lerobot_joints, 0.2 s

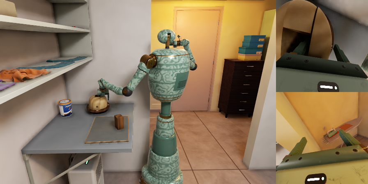R joints 7 60 58 135 -104 84 -7, 323 -360 644, 86 50 -7, 48 -86 -18, 110. L joints 15 27 16 83 72 -109 -12, 453 452 117, 32 -17 -93, -52 -86 -2, 83. Torso joints 628. Base. Camera -1029 1234 718, 73 -61 -31, -65 -76 -1
{"right_j1.pos": 7.1, "right_j2.pos": 59.7, "right_j3.pos": 57.7, "right_j4.pos": 134.5, "right_j5.pos": -104.5, "right_j6.pos": 84.3, "right_j7.pos": -6.7, "right_grip.pos": 100, "left_j1.pos": 14.9, "left_j2.pos": 27.1, "left_j3.pos": 15.7, "left_j4.pos": 82.8, "left_j5.pos": 71.7, "left_j6.pos": -109.1, "left_j7.pos": -12.0, "left_grip.pos": 75, "t1.pos": 627.5, "forward.pos": 0.0, "left.pos": 0.0, "turn_left.pos": 0.0}

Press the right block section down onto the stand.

{"right_j1.pos": 7.0, "right_j2.pos": 59.7, "right_j3.pos": 57.6, "right_j4.pos": 134.6, "right_j5.pos": -104.5, "right_j6.pos": 84.3, "right_j7.pos": -6.6, "right_grip.pos": 100, "left_j1.pos": 15.2, "left_j2.pos": 27.7, "left_j3.pos": 15.7, "left_j4.pos": 84.3, "left_j5.pos": 73.5, "left_j6.pos": -111.5, "left_j7.pos": -9.8, "left_grip.pos": 75, "t1.pos": 627.7, "forward.pos": 0.0, "left.pos": -0.1, "turn_left.pos": 0.0}
